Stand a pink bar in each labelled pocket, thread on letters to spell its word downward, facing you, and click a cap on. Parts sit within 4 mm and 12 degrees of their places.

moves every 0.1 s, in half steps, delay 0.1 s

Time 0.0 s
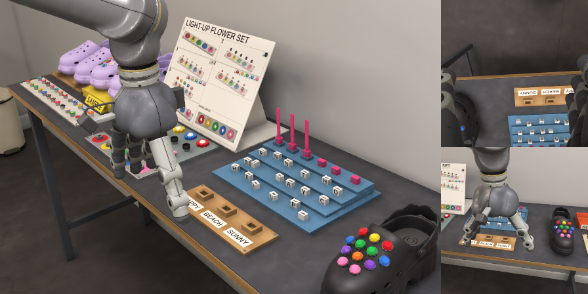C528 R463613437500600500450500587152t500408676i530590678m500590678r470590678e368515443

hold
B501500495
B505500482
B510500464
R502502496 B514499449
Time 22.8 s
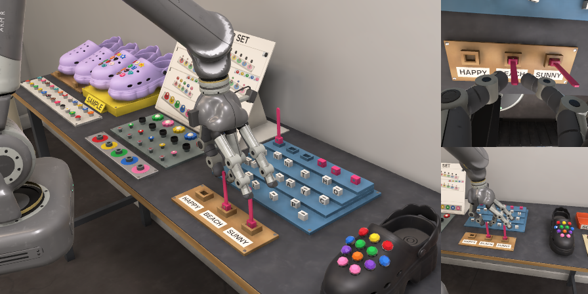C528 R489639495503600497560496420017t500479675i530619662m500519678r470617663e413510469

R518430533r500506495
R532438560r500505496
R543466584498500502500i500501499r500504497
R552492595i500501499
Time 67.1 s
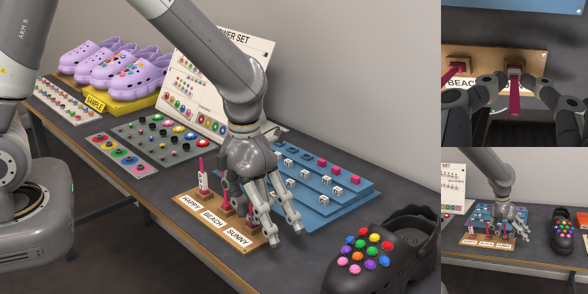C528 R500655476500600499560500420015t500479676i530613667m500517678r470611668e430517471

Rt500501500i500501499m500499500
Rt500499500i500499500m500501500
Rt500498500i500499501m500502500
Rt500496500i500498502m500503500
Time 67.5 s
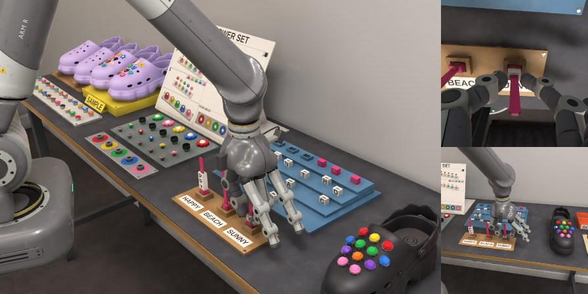C528 R500655476500600499560500420016t500478676i530613667m500518679r470611668e430517471

Rt500497500i500497502
Rt500499500i500503498m500503500r500504497
Ri500507495r500509494
R500498500i500511492r500510492
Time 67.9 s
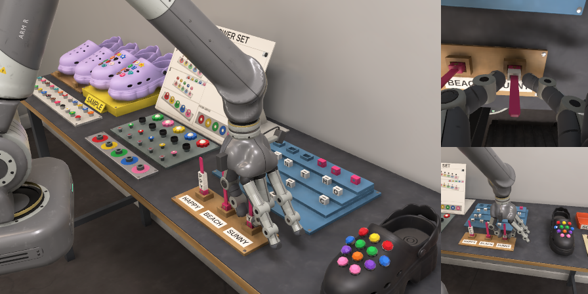C528 R500656476500600500560500420022t500476676i530611668m500521679r470613666e430517471

R500482500i500506495r500508493
R500462500i500506495r500506495
R498434500
R500414502
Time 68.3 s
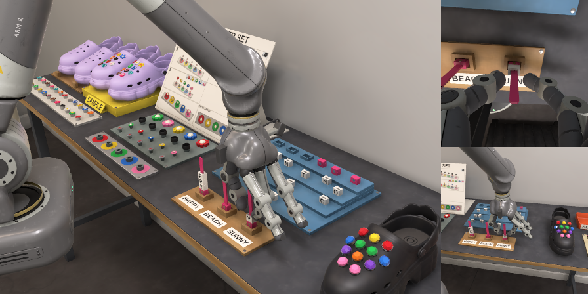C528 R500650476500600500560500420023t500476676i530619662m500522679r470624658e428515470

R508404506i500504496
R519408513i500503497
R542438532i500503497
R563474550i500505496
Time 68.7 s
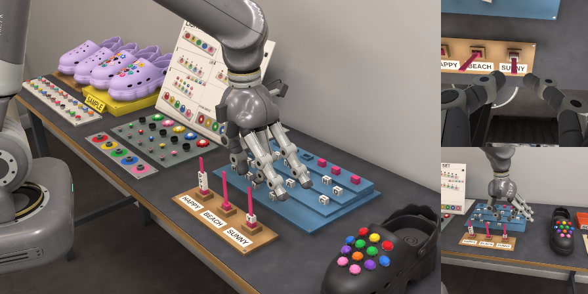C528 R503630479501600500560499420023t500476676i530621660m500522679r470624657e418512467

R576512560
R574536560i500502498
R571548556502502500500
R571550556
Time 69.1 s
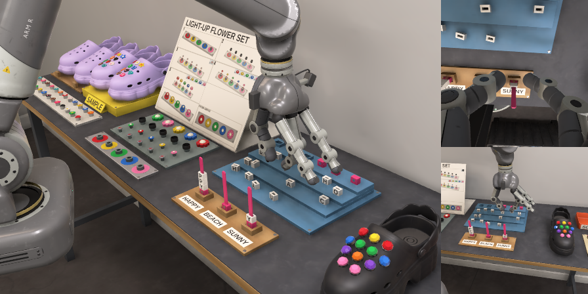C528 R519633491499600499560500420023t500476676i530625657m500522679r470624657e431517474

R571550556
R571550556
R569550554
R565546550
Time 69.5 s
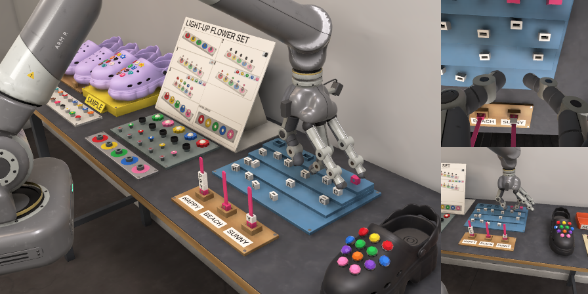C528 R534644504499600500559500420023t500476676i530624657m500522679r470624657e447529483

R552536539
R534524526
R517512513
hold
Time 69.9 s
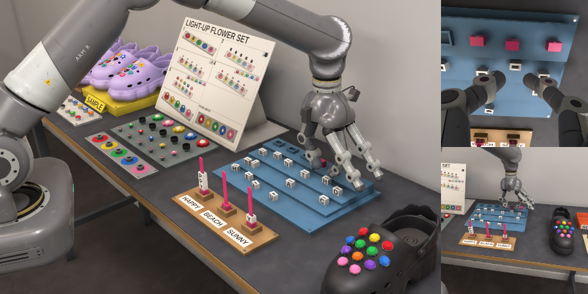C528 R544651511499600500559500420023t500476676i530624657m500522679r470624657e457540488

hold
hold
R500506500498500496500
R500512500494498494500
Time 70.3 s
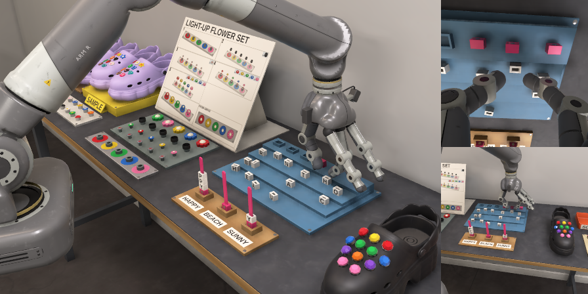C528 R544651511500600500559500420023t500476676i530624657m500522679r470624657e457541488

R498520500
R500526498
R500524498
R500518500
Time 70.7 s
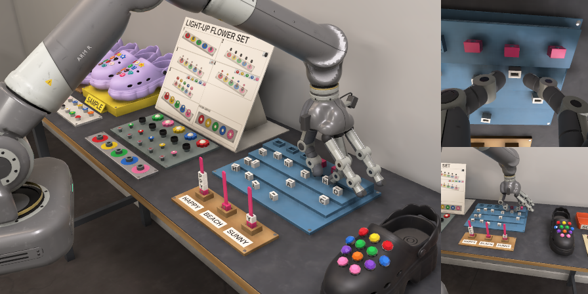C528 R544656511502600497560496420023t500476676i530624657m500522679r470624657e457542490

hold
hold
Rt500504500m500495499
Rt500505500m500494499
Rm500494500
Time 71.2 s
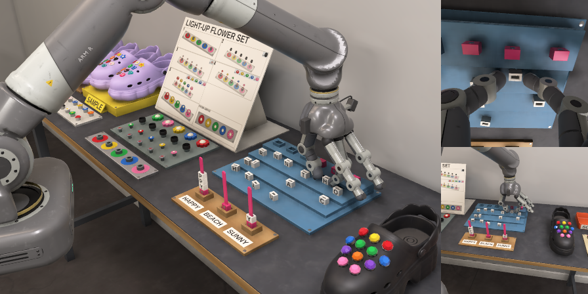C528 R544657511502600498560497420021t500477676i530624657m500521678r470624657e458542490

Rt500501500m500499500
R502504496t500502499i500496503m500496498r500498502
Ri500494505r500496504
R500500498t500504499i500492506m500495498r500495505
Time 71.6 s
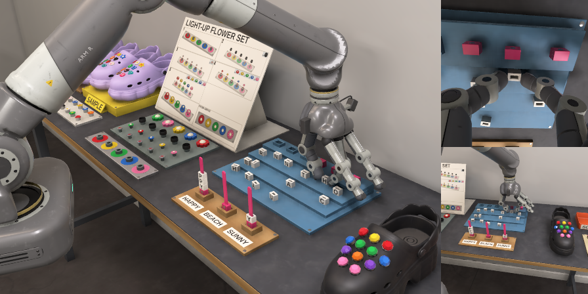C528 R544657511502600498560497420016t500479676i530623658m500518678r470624658e458542490

R496484496i500493505m500496499r500495504
R488468495i500493505
R457458487r500498501
R425458478
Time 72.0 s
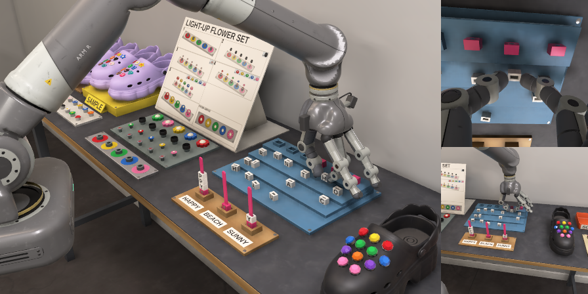C528 R543654511502600497560497420015t500480676i530614665m500517678r470616665e456540489

R408460473
R404462472i500498501r500504497
R404462472
R404462472
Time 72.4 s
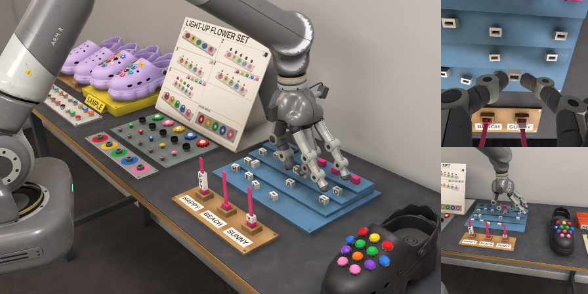C528 R525645505503600498560496420015t500480676i530611667m500517678r470612668e441525484

R404462470
R406464469500500502500
R408464469
R412464473
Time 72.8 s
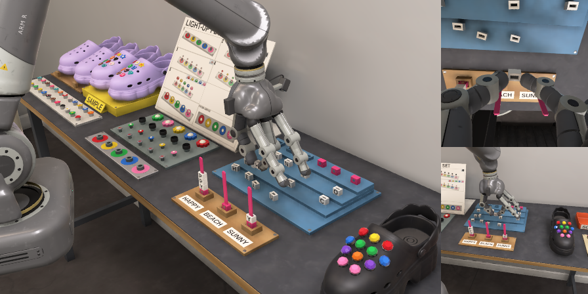C528 R504637499503600498560496420015t500480676i530610668m500517678r470614666e422514475

R431472480
R453482485
R477492491
hold
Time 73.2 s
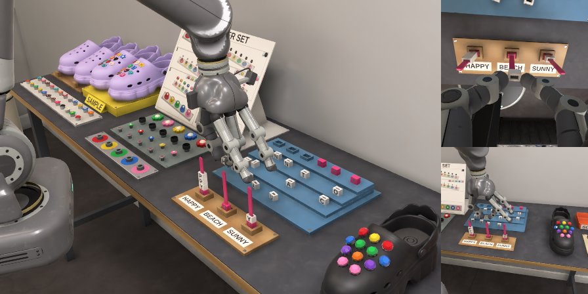C528 R489631494503600498560497420015t500480676i530610668m500517678r470614666e408509466

hold
hold
R500508502500498502500
R500518502
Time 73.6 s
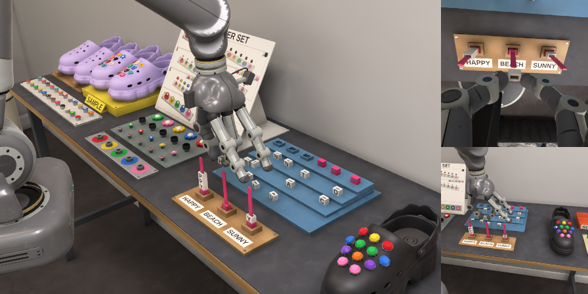C528 R488630494502600498560497420015t500480676i530610668m500517678r470614666e407509466

R502522502500498500500
R500520500
R500516500
R500518500
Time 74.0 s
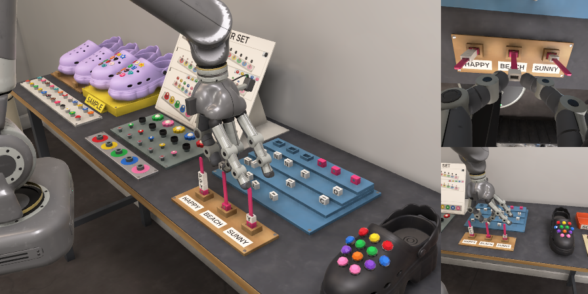C528 R488635494502600498561497421015t500480676i530610668m500517678r470614666e410510468

R500530500
R500544500
R500552500
R500552500
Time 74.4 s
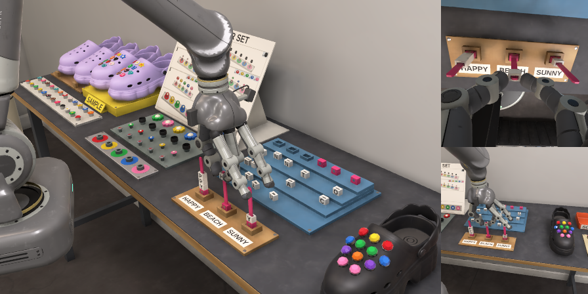C528 R488641494502600498561497421015t500480676i530610668m500517678r470614666e413511470

R500550500
R500548500
R500534498
R500518498
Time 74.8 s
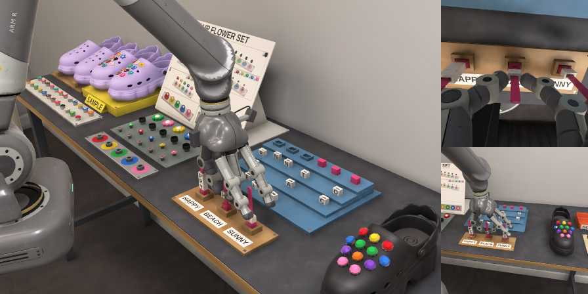C528 R488653494502600498561497421015t500480676i530610668m500517678r470614666e420513475

R498508500
hold
hold
hold
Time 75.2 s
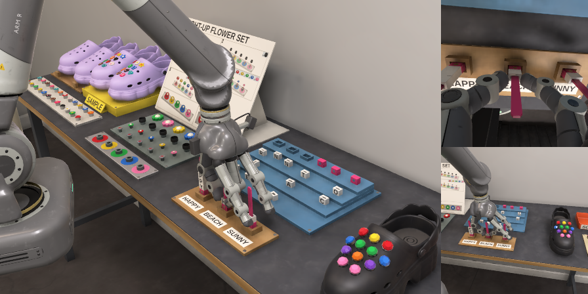C528 R488655494502600498561497421014t500480676i530610668m500518678r470614666e422514475

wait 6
Rt500502499m500497499r500502499
Rt500501500m500499500r500501500
Rt500499500m500501500
Rt500497500m500502500
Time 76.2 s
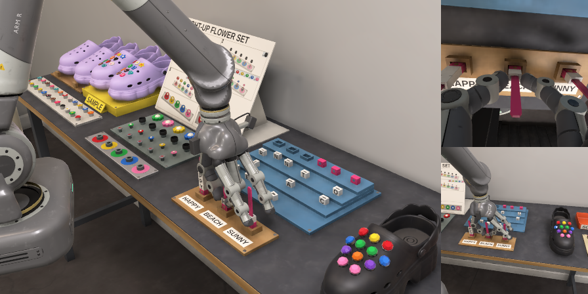C528 R488655494502600498561497421015t500480676i530610668m500518678r470615666e422514475

Rt500497500m500502500
hold
Ri500503498m500502500r500503498
R502500498i500509494r500507495
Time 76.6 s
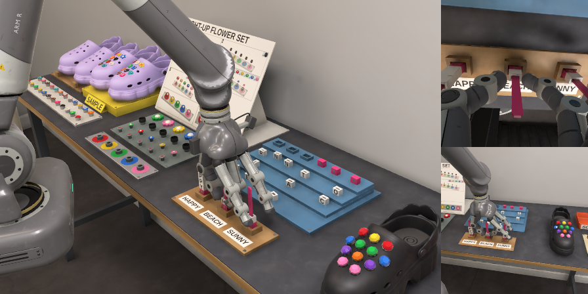C528 R488655494502600498561497421020t500477676i530610668m500520678r470614666e422514475

Ri500510493
Ri500509493r500506495
Ri500506495r500505495
Ri500505496r500505495
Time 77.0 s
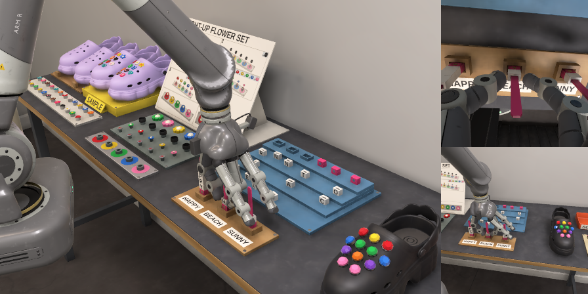C528 R488655494502600498561497421022t500477676i530620661m500522678r470619662e422514475

Rr500505496
R500492502t500501500m500498500
R498474500t500503499i500496503m500495498r500502498
R498450500t500501500i500500501m500499500r500501498
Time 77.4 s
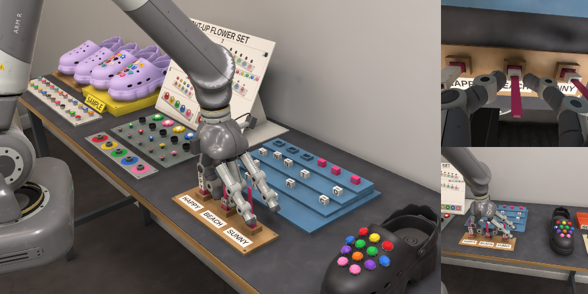C528 R488655494502600498561497421021t500477676i530625657m500521678r470623658e421514475

R500422500500496500500t500503499i500498502m500496499r500498502
R502402500500488500500t500499500i500502498m500501500r500502498
R502392502500470502500t500502499i500498502m500497499r500498502
R509404514500454502500t500499500i500502498m500501500r500500499
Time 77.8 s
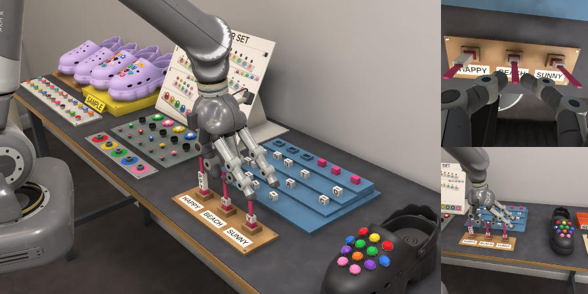C528 R488639494503600498564497423016t500479675i530623658m500518677r470624657e412510469

R529446542500442502500t500502500i500498502m500497500r500501499
R546492571500434502500i500494505r500500499
R555528585500428502500i500492506r500499501
R555546585500424502500t500499501i500504497m500502501r500505496
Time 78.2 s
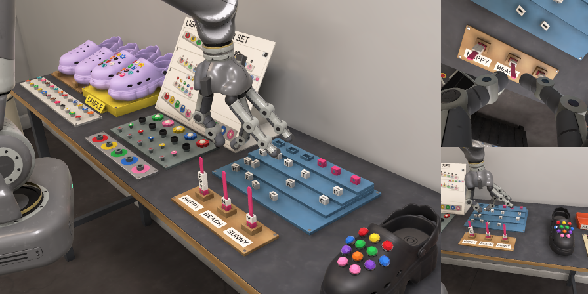C528 R493626503502600500590498456013t500480675i530621660m500516677r470619662e411510469

R553550583500422502500t500499501m500503501r500509492
R555552585500424500500r500505496
R555552585502428500500r500504496
R555552583502432500500
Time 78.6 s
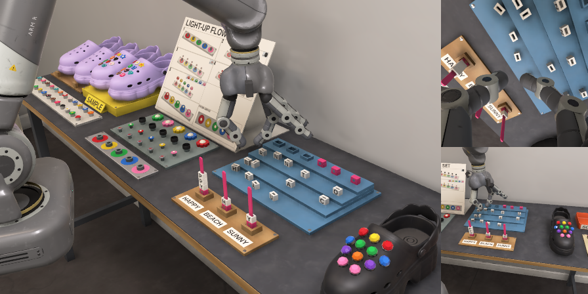C528 R505636521500600500599500513015t500479676i530624658m500518678r470622659e429518481

R553550581500440500500r500502498
R549548577500450500500
R538538562502466498500
R524524539502480498500
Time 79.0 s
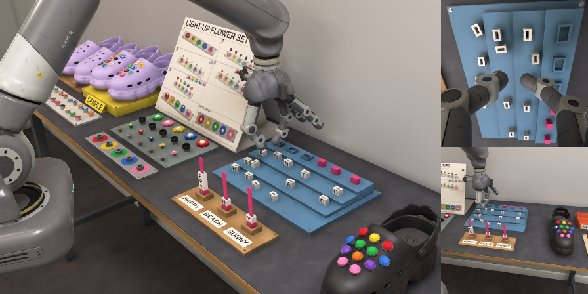C528 R518648541499600499582501558016t500479676i530623658m500518678r470625657e447533493

R509510517
R502502506
hold
hold
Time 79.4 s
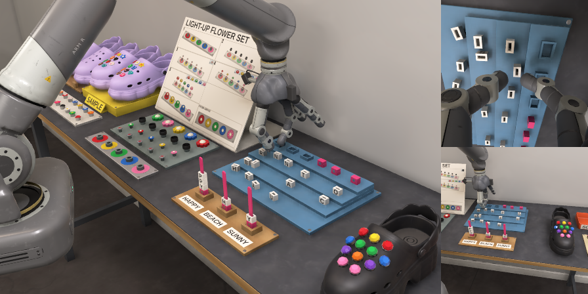C528 R520650544500600500578500562016t500479676i530623658m500518678r470625657e448535494

R498508494500498500500
R496514492500496500500
R498518494
R498518496
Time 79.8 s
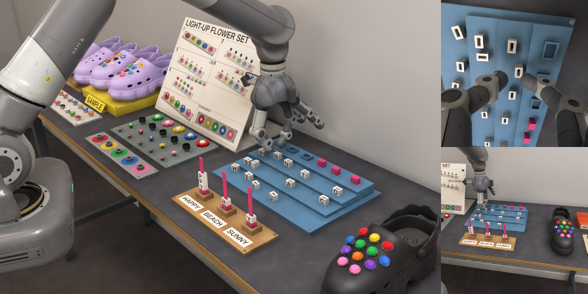C528 R519652543500600500577500564016t500479676i530623658m500518678r470625657e448535494

R492512492
R483504485
R477500481
R479498483
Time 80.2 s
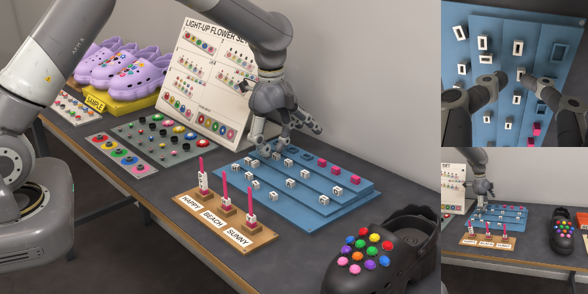C528 R517654542500600500577500564016t500479676i530623658m500518678r470625657e448534493

R492492492
R502484502
R510484507
R513486511
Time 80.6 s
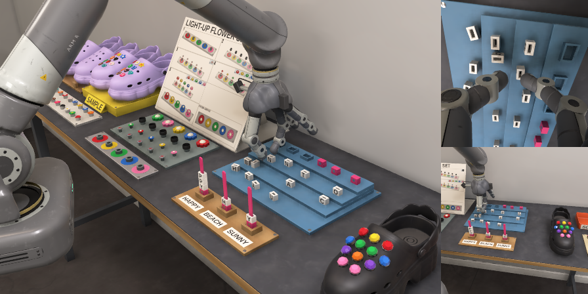C528 R515652540500600500577500564016t500479676i530623658m500518678r470625657e446532491

R508494508
hold
hold
R498506498
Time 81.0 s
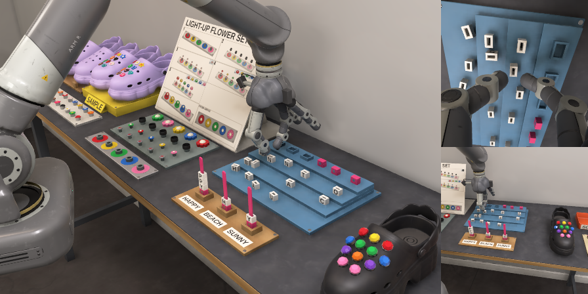C528 R517651541500600500577500564016t500479676i530623658m500518678r470625657e446533492

R498514498
R498522498
R500526500
R500524500
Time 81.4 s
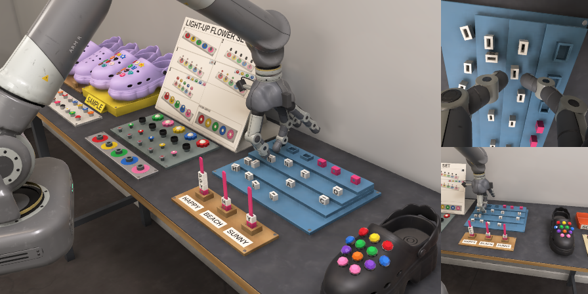C528 R516654541500600500577500564016t500479676i530623658m500518678r470625657e447533492

R500516500
hold
hold
R500502500t500505500m500496500
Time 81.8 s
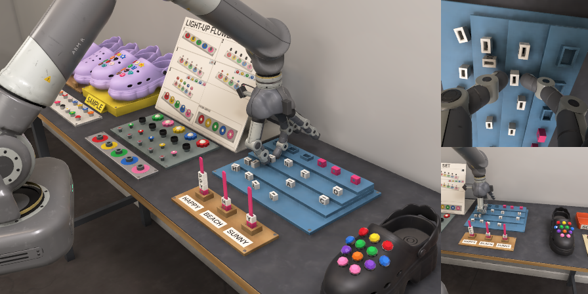C528 R516657541500600500577500564016t500479676i530623658m500518678r470625657e448535493

Rt500506500m500495500
hold
Rt500502499i500501499m500497499r500498501
R500500498t500502498i500498502m500496498r500494505
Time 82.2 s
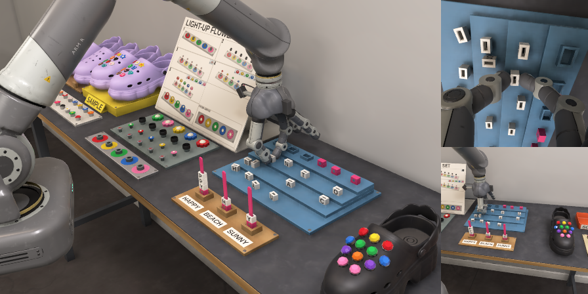C528 R517657541500600500577500564009t500483676i530623658m500516678r470625657e448535493

R498486496t500504498i500496503m500494498r500493506
R497468488t500504499i500496503
R490460461i500497502m500495499r500493505
R484462431500502500500r500493505
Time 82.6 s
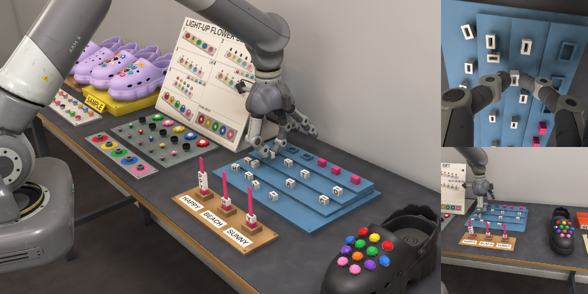C528 R516653539500600500577500564008t500483676i530615665m500515678r470618663e447533492

R481464413
R479466409500502502500
R479468409500502502500
R479468409500504500500i500504497r500499501
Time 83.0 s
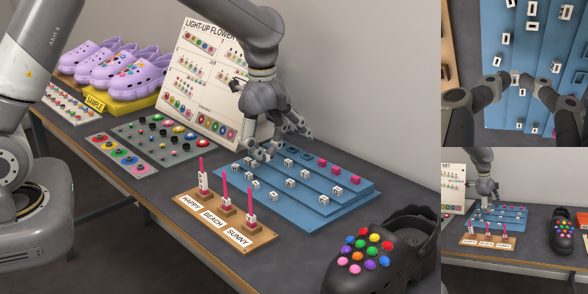C528 R512645520500600500578500563008t500484676i530612667m500515678r470612667e439524482

R479466409
R476466407498502502500
R476468407498502502500
R479468409498504502500
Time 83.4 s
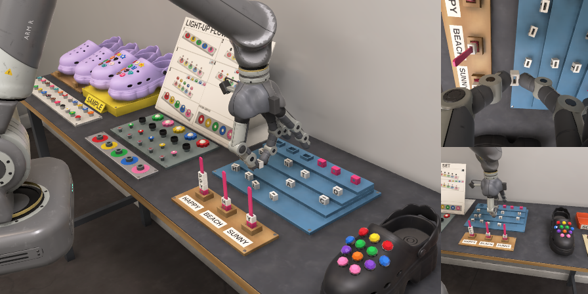C528 R507638500500600501579499561008t500484676i530613666m500515678r470611668e429516471

R479468411
R481470417
R486476437
R492484458
